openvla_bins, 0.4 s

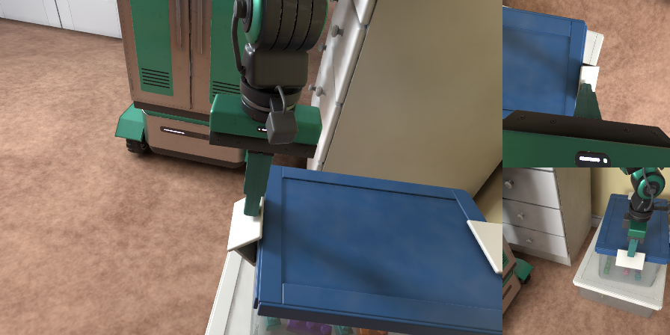R 1 57 492, -11 76 64, -99 -13 -1, 0. Camera 773, 11 -76 -64

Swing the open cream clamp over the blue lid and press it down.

154 131 128 128 128 128 0
